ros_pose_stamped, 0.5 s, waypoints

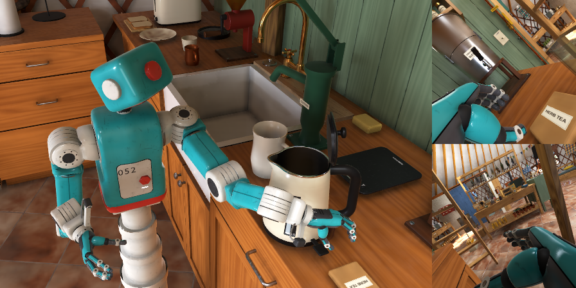R 349 -98 72, 53 83 -18, 84 -54 -3, 63, tips 10 -8 81, 14 69 82, 3 70 83, -8 70 80, -19 69 68. L 515 330 107, 31 40 -86, -24 -84 -48, 35, tips 10 -9 82, 14 -53 83, 3 -53 83, -8 -54 80, -19 -55 72. Camera 948 -125 721, -77 32 -55, 38 93 0
right_pose: {position: {x: 0.3488, y: -0.0980, z: 0.0719}, orientation: {x: -0.677, y: -0.360, z: -0.559, w: 0.317}}
right_gripper: {position: 0.0634}
right_thumb: {thumb_x: 0.0098, thumb_y: -0.0076, thumb_z: 0.0813}
right_index: {index_x: 0.0139, index_y: 0.0694, index_z: 0.0821}
right_middle: {middle_x: 0.0026, middle_y: 0.0698, middle_z: 0.0827}
right_ring: {ring_x: -0.0083, ring_y: 0.0701, ring_z: 0.0803}
right_little: {little_x: -0.0186, little_y: 0.0686, little_z: 0.0676}
left_pose: {position: {x: 0.5147, y: 0.3301, z: 0.1074}, orientation: {x: -0.953, y: 0.155, z: -0.123, w: 0.232}}
left_gripper: {position: 0.0345}
left_thumb: {thumb_x: 0.0101, thumb_y: -0.0086, thumb_z: 0.0820}
left_index: {index_x: 0.0139, index_y: -0.0533, index_z: 0.0826}
left_middle: {middle_x: 0.0027, middle_y: -0.0528, middle_z: 0.0826}
left_ring: {ring_x: -0.0082, ring_y: -0.0541, ring_z: 0.0804}
left_little: {little_x: -0.0186, little_y: -0.0555, little_z: 0.0720}

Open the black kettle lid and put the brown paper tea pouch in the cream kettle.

right_pose: {position: {x: 0.3515, y: -0.0982, z: 0.0284}, orientation: {x: -0.680, y: -0.357, z: -0.554, w: 0.321}}
left_pose: {position: {x: 0.5140, y: 0.3302, z: 0.0700}, orientation: {x: -0.953, y: 0.154, z: -0.123, w: 0.232}}
left_thumb: {thumb_x: 0.0102, thumb_y: -0.0083, thumb_z: 0.0820}
left_index: {index_x: 0.0138, index_y: -0.0529, index_z: 0.0827}
left_middle: {middle_x: 0.0027, middle_y: -0.0530, middle_z: 0.0826}
left_ring: {ring_x: -0.0082, ring_y: -0.0548, ring_z: 0.0803}
left_little: {little_x: -0.0186, little_y: -0.0553, little_z: 0.0720}
